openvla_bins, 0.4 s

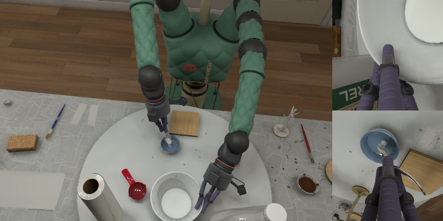R -9 69 1028, 18 73 67, -66 -41 62, 8. L 114 316 872, -45 89 9, -46 -32 83, 11. Camera 966, 1 -59 -81

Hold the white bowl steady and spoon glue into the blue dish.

128 128 128 130 128 129 17 128 128 128 128 128 128 17
